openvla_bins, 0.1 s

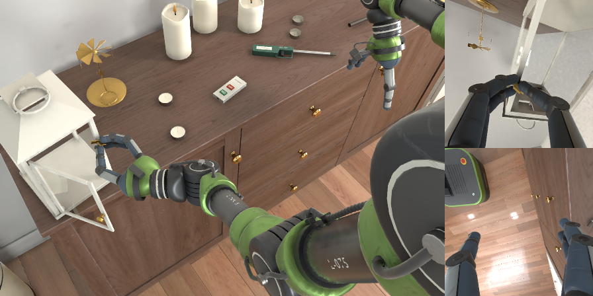R 367 -161 1089, -1 57 82, -37 -76 53, 126, tips 0 -75 146, 12 74 147, -12 74 147. L -253 -2 937, -76 -54 36, -64 71 -28, 1, tips 0 8 144, 12 -9 145, -12 -11 146. Camera 925, 1 -57 -82

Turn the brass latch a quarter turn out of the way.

128 128 128 128 128 128 255 128 128 128 128 128 128 128 128 128 128 128 128 128 128 128 66 128 128 128 128 126 128 128 127 128
